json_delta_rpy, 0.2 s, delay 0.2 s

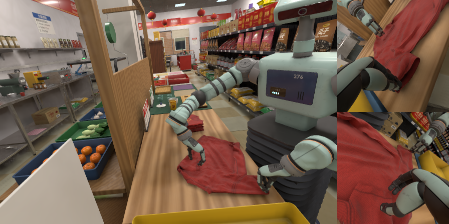R 515 -105 861, 4 -10 -99, -42 90 -11, 30, tips 12 18 104, 17 61 105, 4 61 105. L 391 137 850, 0 1 -100, -64 77 1, 0, tips 10 -38 105, 18 -38 104, 2 -40 107. Base. Camera 840 373 1333, -39 -84 -37, -89 45 -10

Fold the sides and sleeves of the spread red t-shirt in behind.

{"right": {"position": {"x": -3.8, "y": 4.6, "z": -2.2}, "rotation": {"roll": -3.3, "pitch": -1.9, "yaw": 0.9}, "grip": 0.41}}
